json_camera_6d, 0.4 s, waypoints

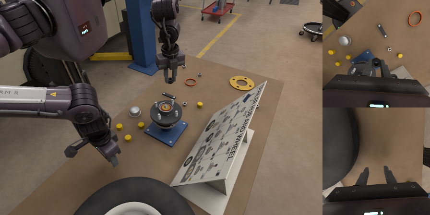R -178 179 632, 4 70 71, -73 -46 50, 44. L 40 -124 789, 4 70 71, 96 -23 18, 23. Base. Camera 664, -4 -71 -71
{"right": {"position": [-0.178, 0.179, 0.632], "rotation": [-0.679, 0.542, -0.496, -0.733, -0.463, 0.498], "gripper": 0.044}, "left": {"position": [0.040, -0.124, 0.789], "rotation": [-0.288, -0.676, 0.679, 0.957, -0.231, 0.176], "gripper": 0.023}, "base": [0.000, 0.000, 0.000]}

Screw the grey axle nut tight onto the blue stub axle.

{"right": {"position": [-0.178, 0.179, 0.632], "rotation": [-0.679, 0.542, -0.495, -0.733, -0.463, 0.499], "gripper": 0.044}, "left": {"position": [0.023, -0.060, 0.710], "rotation": [-0.591, -0.559, 0.582, 0.806, -0.443, 0.393], "gripper": 0.012}, "base": [0.000, 0.000, 0.000]}
